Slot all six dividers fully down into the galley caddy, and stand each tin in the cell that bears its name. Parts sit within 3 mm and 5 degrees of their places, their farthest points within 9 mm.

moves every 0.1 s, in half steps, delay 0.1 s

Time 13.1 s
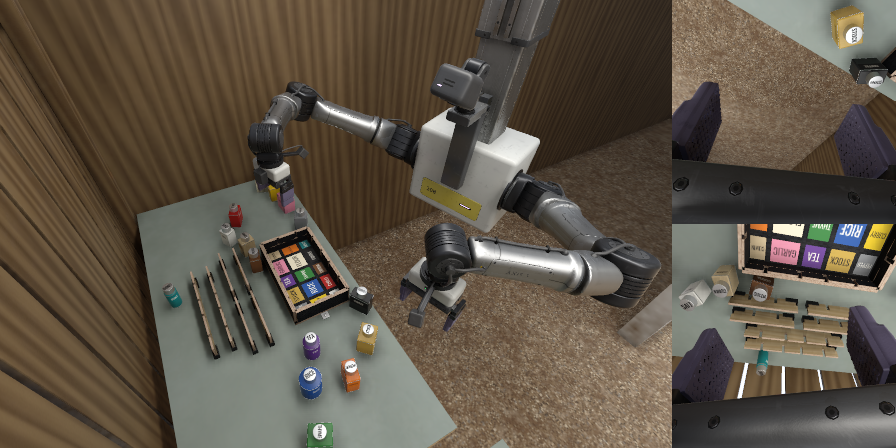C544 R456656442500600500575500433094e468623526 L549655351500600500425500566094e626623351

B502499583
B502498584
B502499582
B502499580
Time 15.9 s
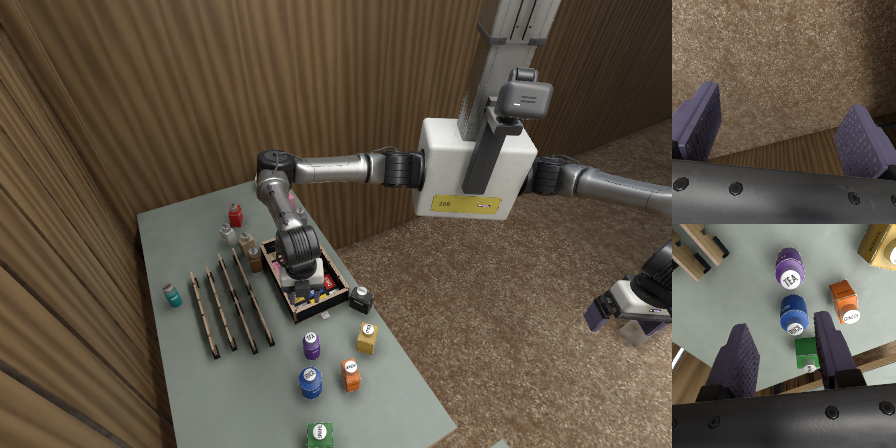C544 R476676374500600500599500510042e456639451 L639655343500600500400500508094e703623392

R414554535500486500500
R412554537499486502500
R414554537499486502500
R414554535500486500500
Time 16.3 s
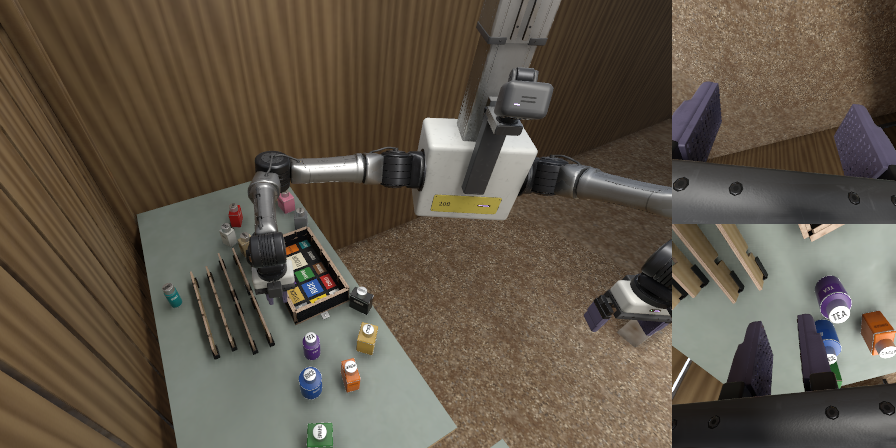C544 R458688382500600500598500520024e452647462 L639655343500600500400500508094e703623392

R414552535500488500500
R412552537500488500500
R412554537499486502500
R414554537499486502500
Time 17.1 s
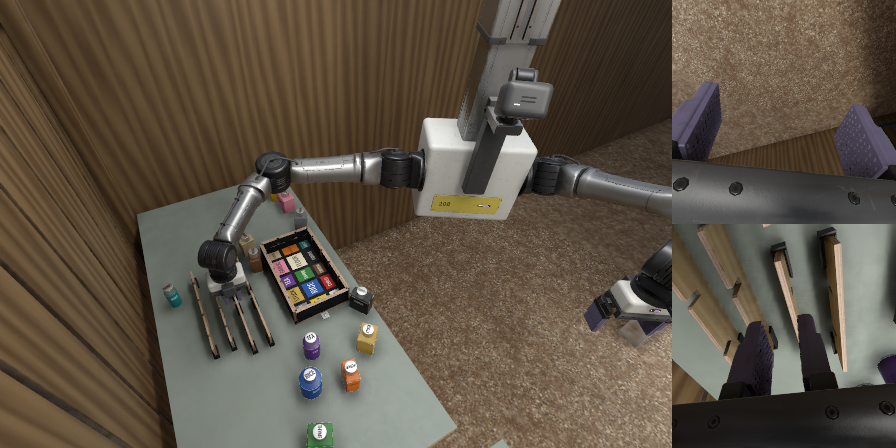C544 R422710397501600500592500540024e450655473 L639655343500600500400500508094e703623392

R433542528500490500500
R452530518500492500500e501496488
R475514510
R491504502499498502500
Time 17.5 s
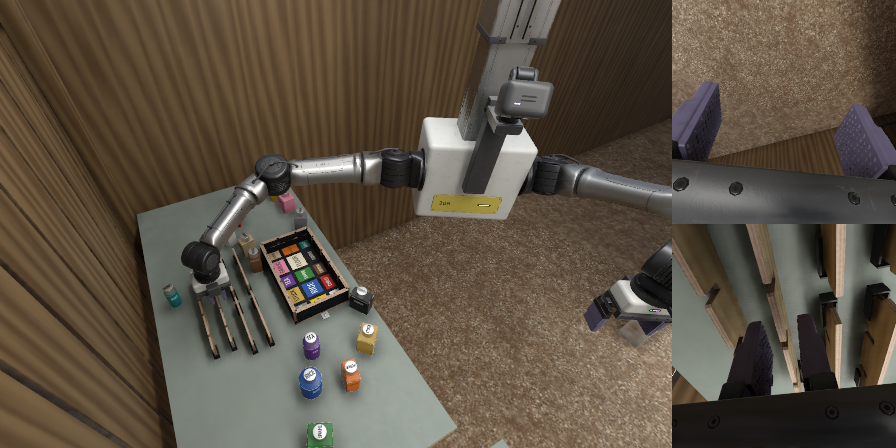C544 R409718402501600500589499546024e450656471 L639655343500600500400500508094e703623392

hold
hold
R500510500
R498522499
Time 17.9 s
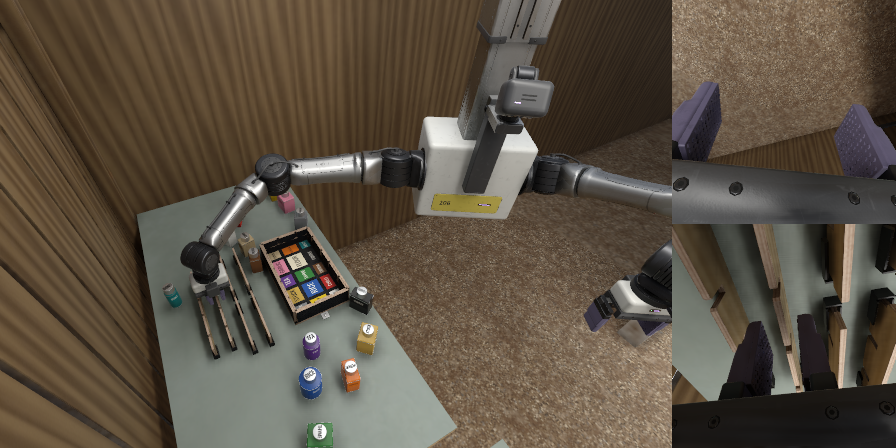C544 R408719402500600500589500546024e450655470 L639655343500600500400500508094e703623392

R498534499
R498542499
R500542500
R500536500500500500493
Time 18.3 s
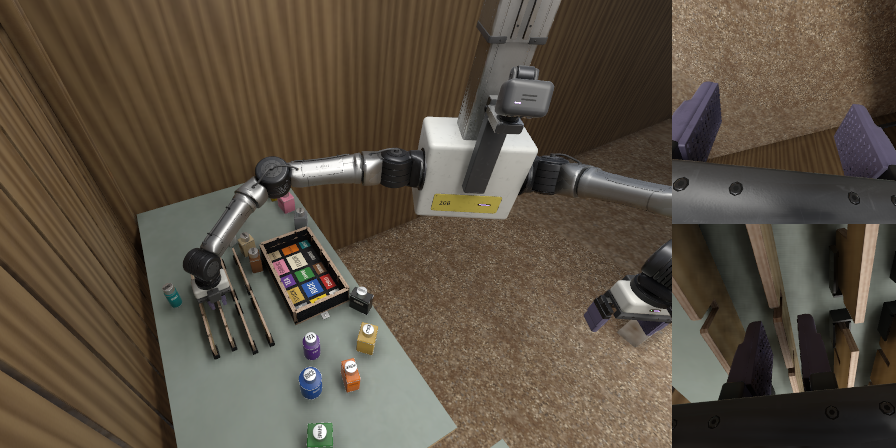C544 R408726402500600500589500546024e451656468 L639655342500600500400500508094e703623392

R500526500
R500516500499500502476
R500508500
R500504500500500500500
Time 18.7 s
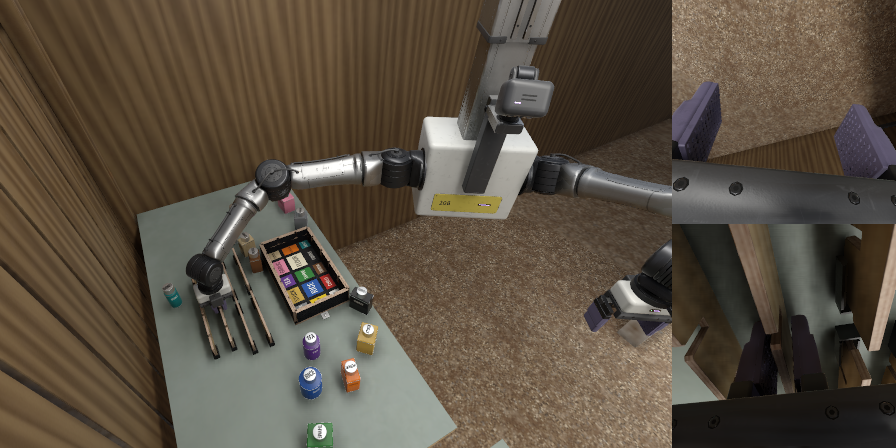C544 R408731402499600500589501546011e451658467 L639655342500600500400500508094e703623392

hold
hold
R500474500
R502446501
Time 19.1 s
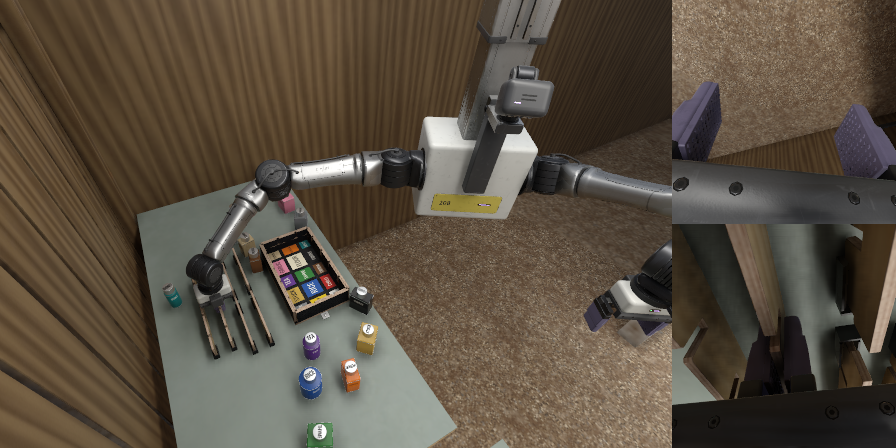C544 R408731402500600500589500546006e451658466 L639655342500600500400500508094e703623392

R507418504
R518406511501500498500
R543414524501500496500
R569434535502500494500
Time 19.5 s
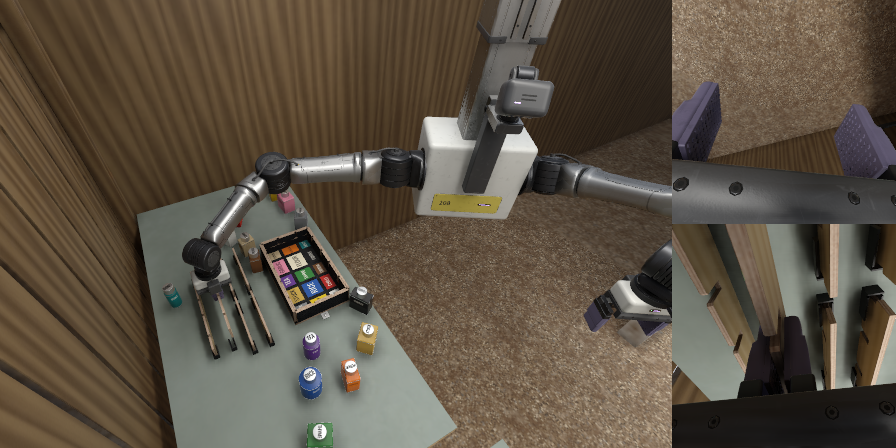C544 R411714404500600500589500546006e450656473 L639655342500600500400500508094e703623392

R587458546
R596476550501500496500e508524579
R600488551502500494500
R601494549
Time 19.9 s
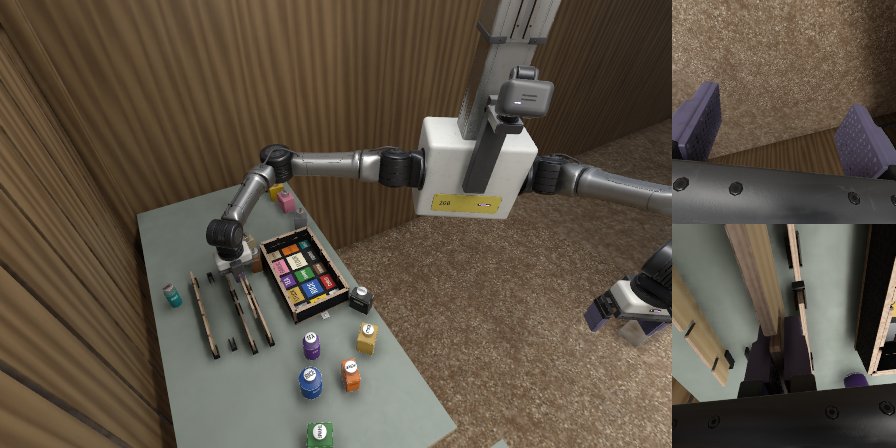C544 R429706413502600500589498546006e451658490 L639655343500600500400500508094e703623392

R600496551502500494500
R600496551
R600496551502500494500e517522554
R600496551502500494500e518522550
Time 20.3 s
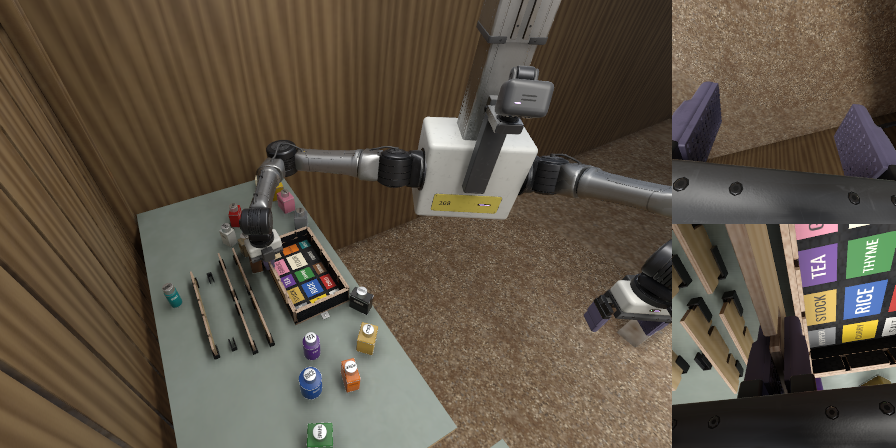C544 R449704424504600501589496546006e453662503 L639655343500600500400500508094e703623392

R601498549502500494500e517518544
R598504551e518512542
R593520547502500494500e518514542
R582534542
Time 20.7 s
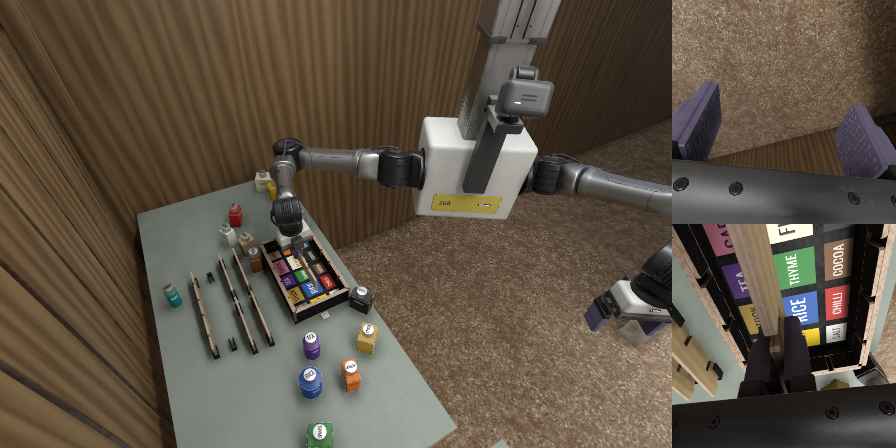C544 R470704434506600501589494546006e457666513 L639655343500600500400500508094e703623392

R555542527
R527540513501498496500
R509526504
hold
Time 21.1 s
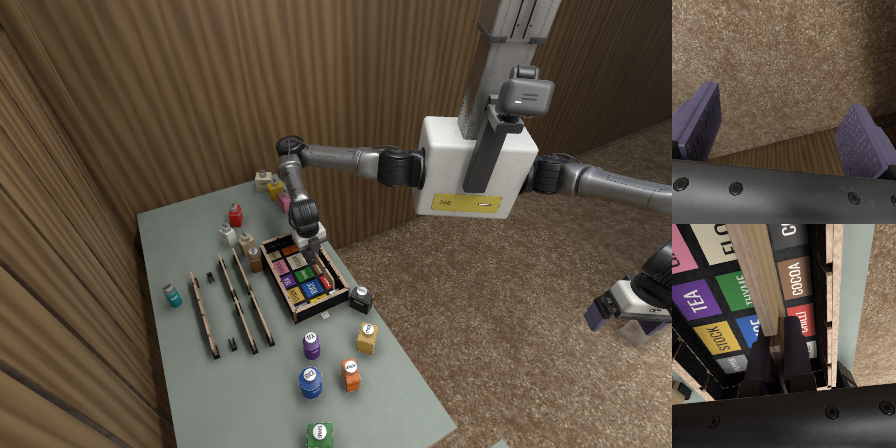C544 R480712439509600501588491546006e460667518 L639655343500600500400500508094e703623392

hold
hold
R499508502500502500500
R499516502
R499516504502502501500
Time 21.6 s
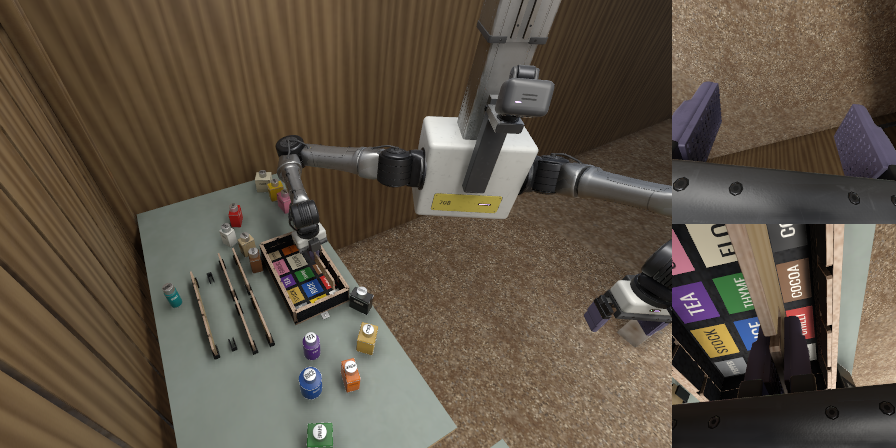C544 R480713439509600501588491546006e460667519 L639655342500600500400500508094e703623392

R498512506e502504501
R498512501501500502500e500506500
R498514499
R498520499502500501500
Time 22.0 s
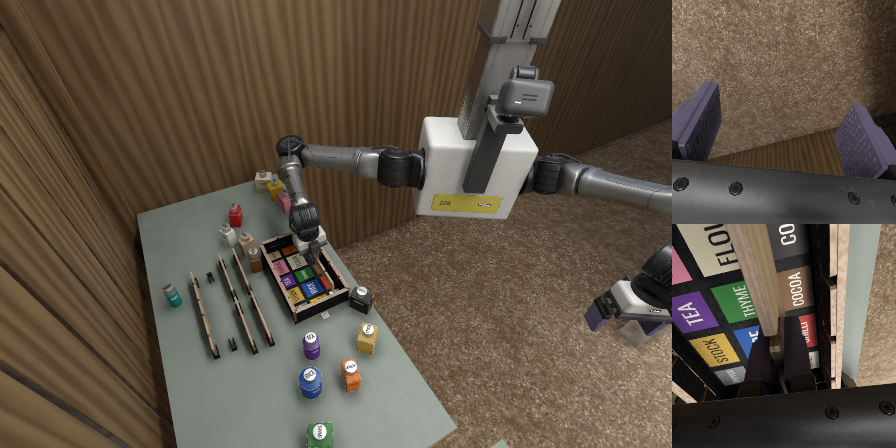C544 R480717440509600502589491545006e460668519 L639655342500600500400500508094e703623392

R498526499502500501500
R500528500
R499526502502498501500
R498518499
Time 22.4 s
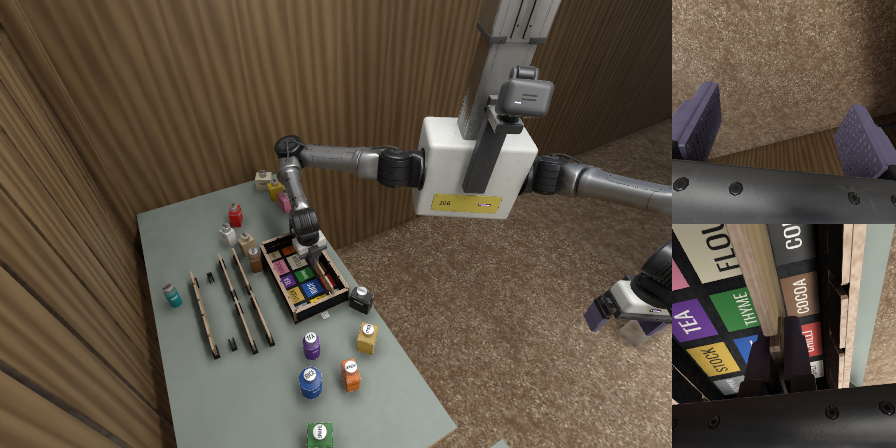C544 R479721439508600503589491545006e459667518 L639655342500600500400500508094e703623392

R496510499502500501500
R501506502
R505506503
R501508502499502502500
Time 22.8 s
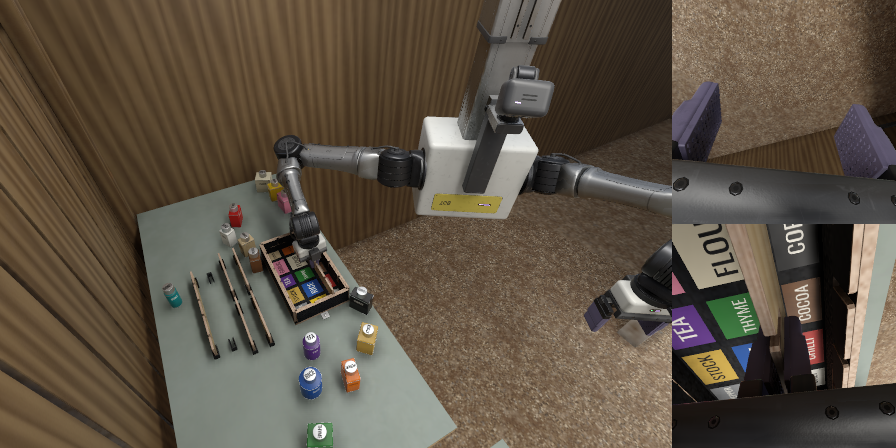C544 R479723439508600505588491546006e459666516 L639655343500600500400500508094e703623392

R494510498497502503500
R498512499497500505500
R501514502496500507500e503508503
R501520502496500509500
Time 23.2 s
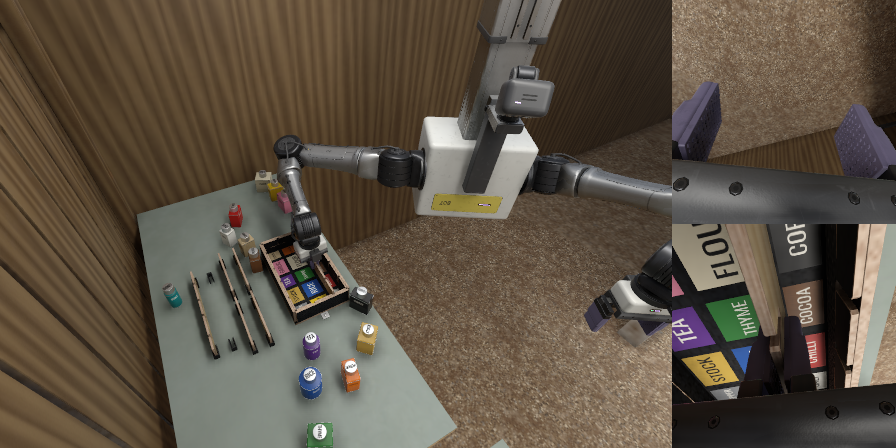C544 R479725439506600503589494546006e459666517 L639655343500600500400500508094e703623392

R500526500494500507500
R500526500495502505500
R499522502
R500512500500500500500
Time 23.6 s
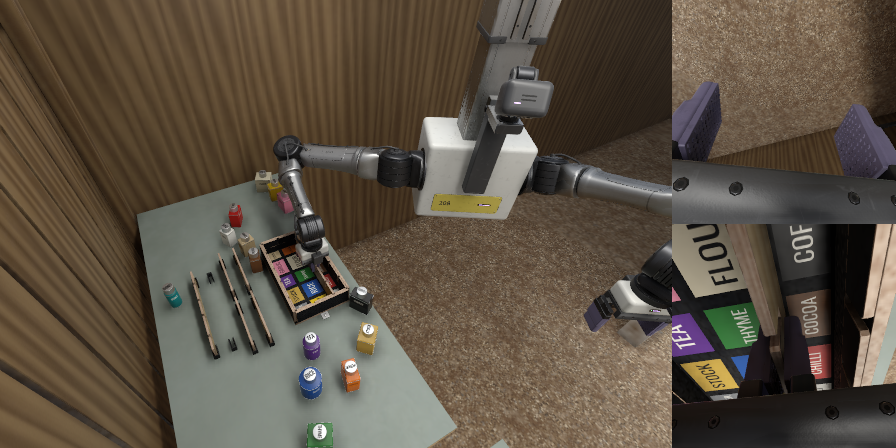C544 R479729439500600500589500546006e459667517 L639655343500600500400500508094e703623392

hold
hold
R499508502500500500514
R499506502
hold
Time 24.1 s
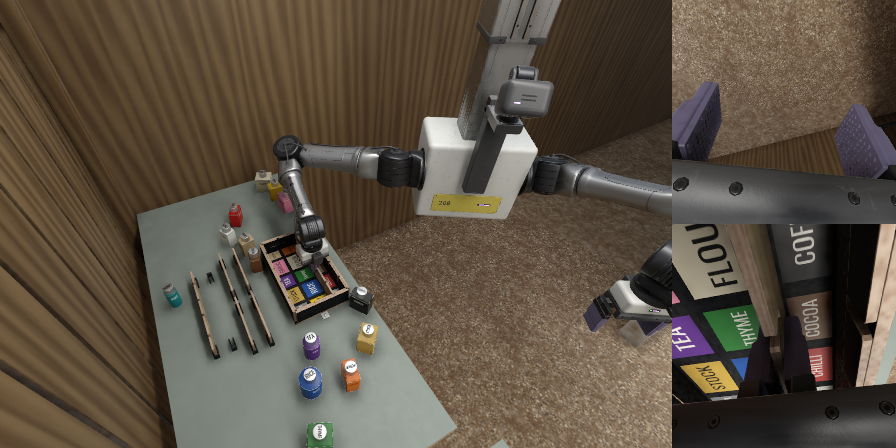C544 R479729439500600500589500546006e459666517 L639655343500600500400500508094e703623392

hold
R500504500
hold
hold
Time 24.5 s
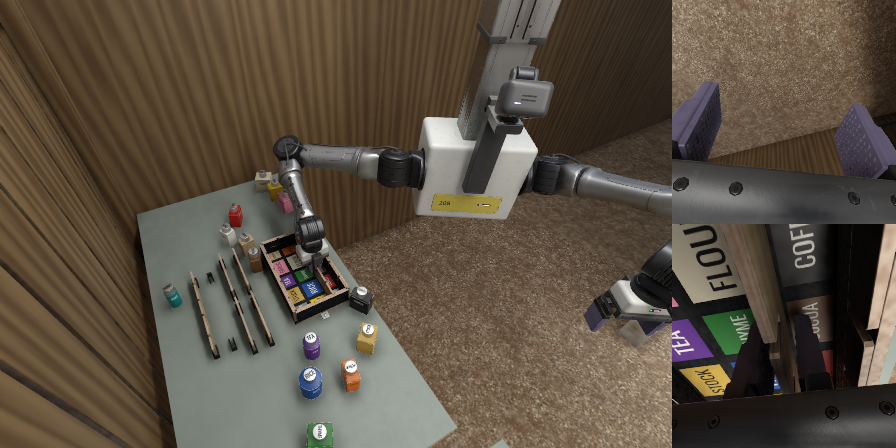C544 R479730440500600500589500546020e458666517 L639655343500600500400500508094e703623392

hold
R502474501
R500446500e507508512
R489426495
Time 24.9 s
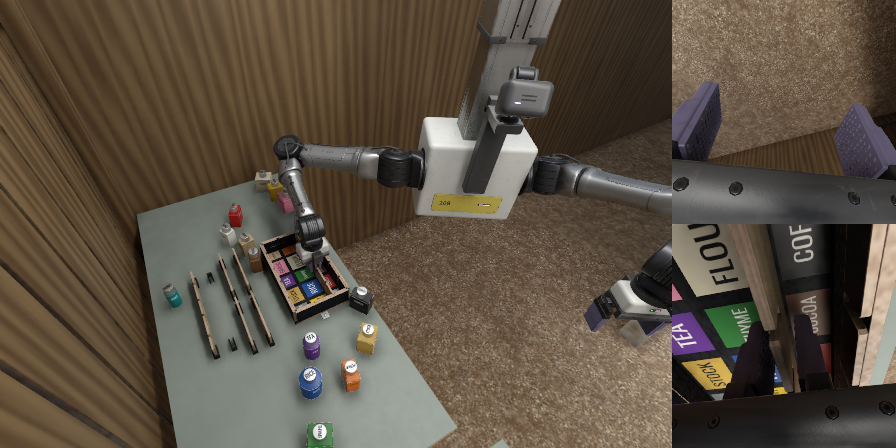C544 R479728439500600500589500546020e459666517 L639655343500600500400500508094e703623392

R476422488
R447444472
R420476458500500500504e486494467
R406494450e484498460
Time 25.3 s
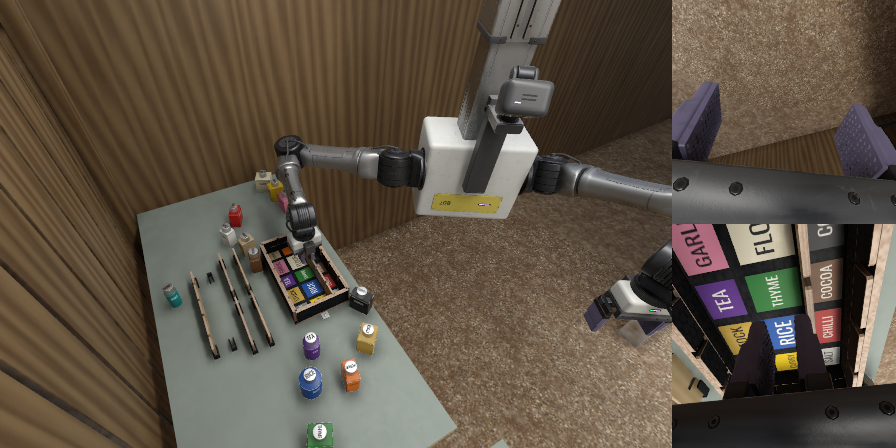C544 R471713435500600500589500546020e459666517 L639655343500600500400500508094e703623392

R404498450e483494456
R406498450e482490450
R406500450
R404500450
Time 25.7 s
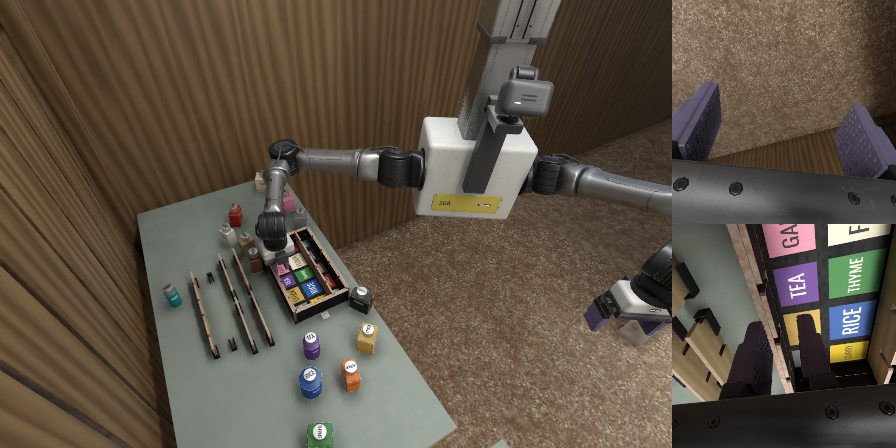C544 R452713425500600500589499546024e455665508 L639655343500600500400500508094e703623392

R404500450
R406498450
R406498450
R404500450
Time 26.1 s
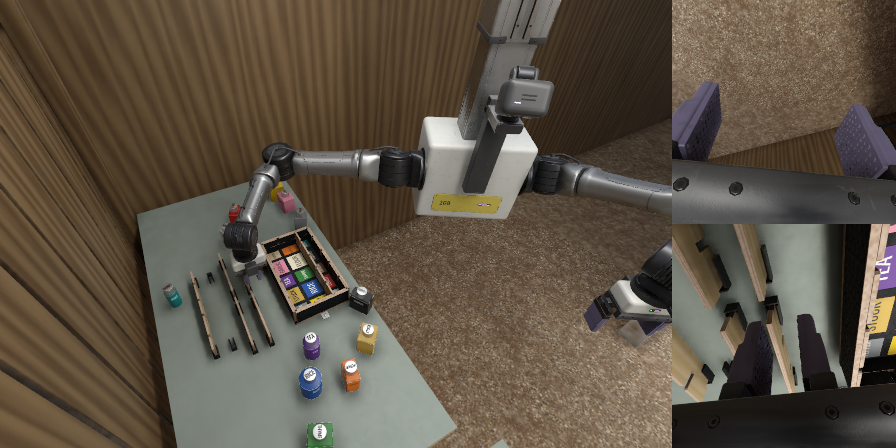C544 R432712415501600500589499546024e452661495 L639655343500600500400500508094e703623392

R404500450
R404498450
R407500451
R415504455
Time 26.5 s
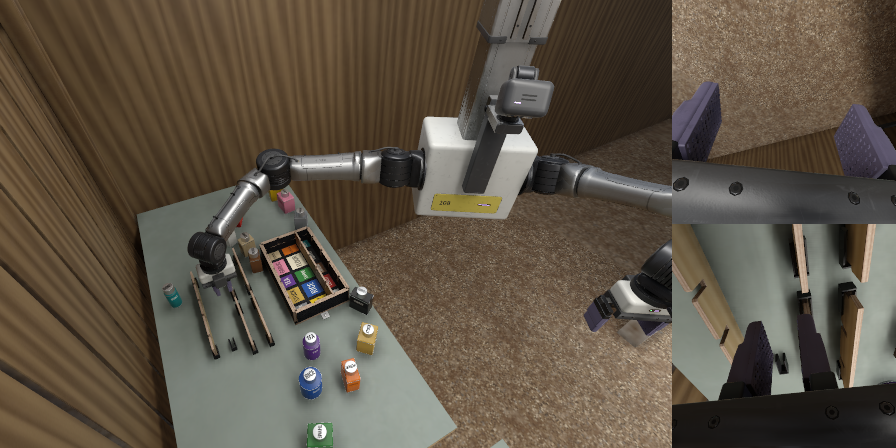C544 R414712406501600500589499546024e450656478 L639655343500600500400500508094e703623392

R421508461e516490391
R440518470e519498406
R467532483
R489538495
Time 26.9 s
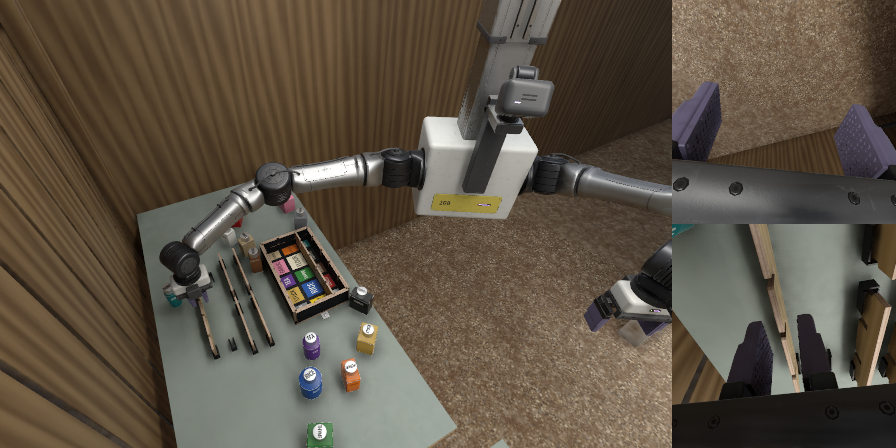C544 R398715397501600500589500546024e453654457 L639655342500600500400500508094e703623392

R498522501
hold
hold
hold
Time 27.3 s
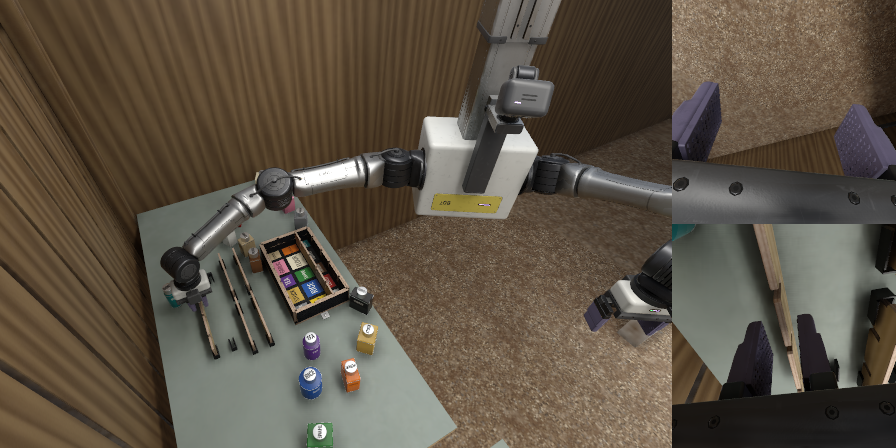C544 R397719397500600500589500546024e454656453 L639655343500600500400500508094e703623392

R498510499500498500500
R499522498
R499536498
R498542499
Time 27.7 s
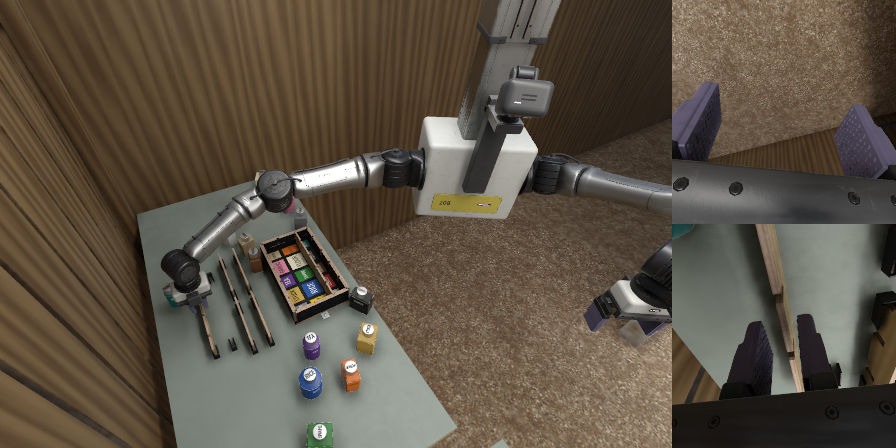C544 R397721396500600500589500546024e454657452 L639655343500600500400500508094e703623392

R499542502
R500536500499500502493
R500524500
R500514500500500500476
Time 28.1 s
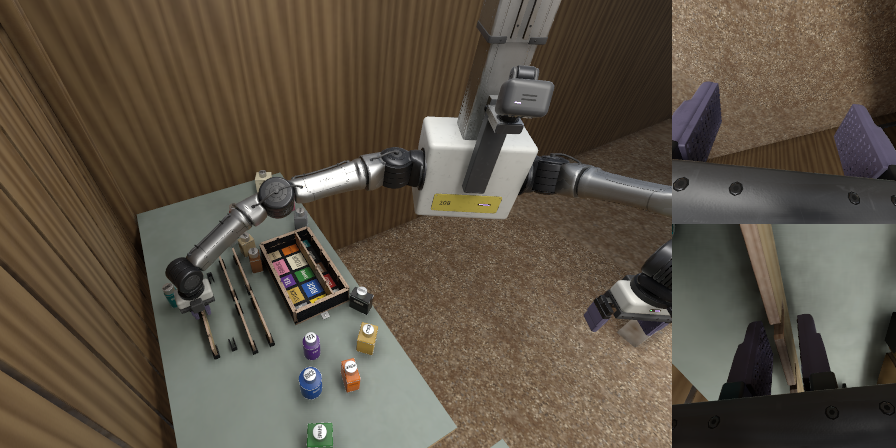C544 R397729396500600500589500546024e455661449 L639655343500600500400500508094e703623392

R500508500
R500506500
hold
hold
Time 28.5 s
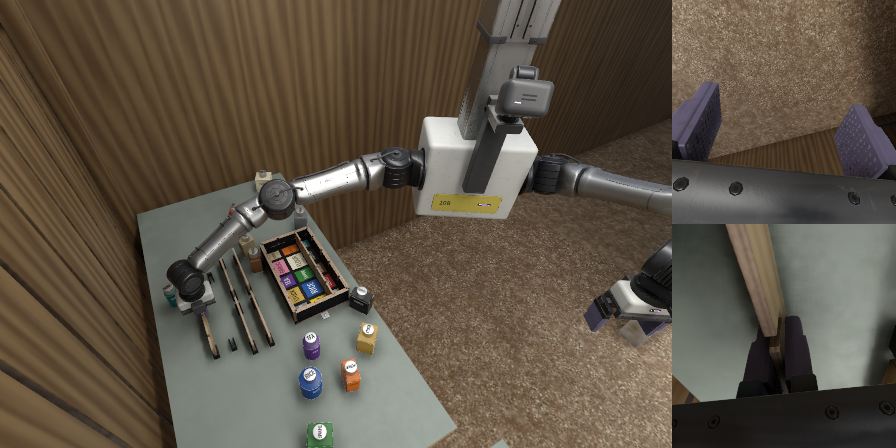C544 R397731397500600500589500546006e455662449 L639655343500600500400500508094e703623392

hold
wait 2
R499474498
R499452498500502500500
R498446499500512500500
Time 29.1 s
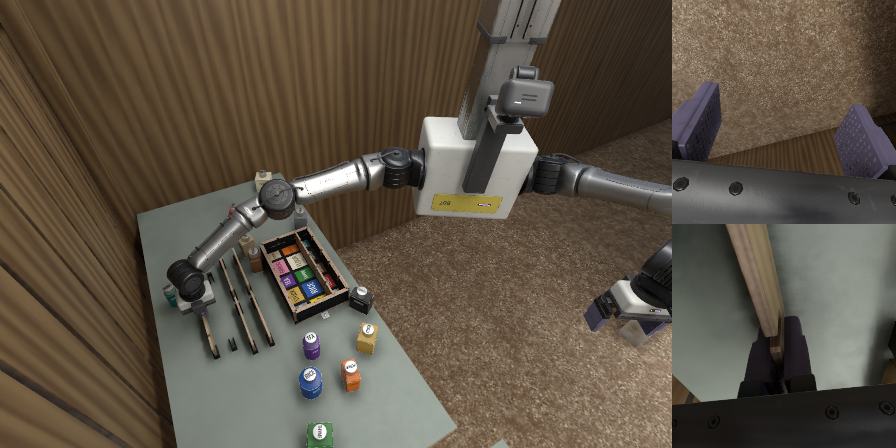C544 R397731397500600500589500546006e455661449 L639655343500600500400500508094e703623392

R498452501499524502500
R503460503499532502500
R507464504500536500500e494476521 Le500500500
R511466505500538500500
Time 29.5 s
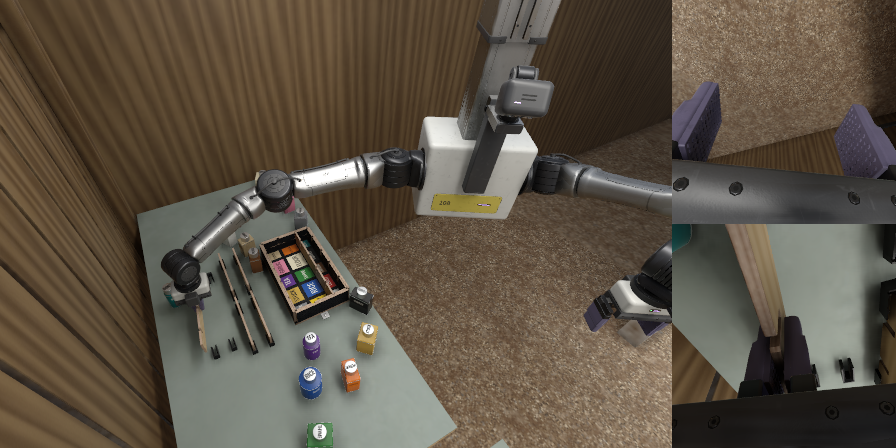C544 R397719396499600500595501532006e453657454 L639655342500600500400500508094e703623392

R513464507500538500500
R518468511500538500500
R524472512499538502500
R527478513501538502500
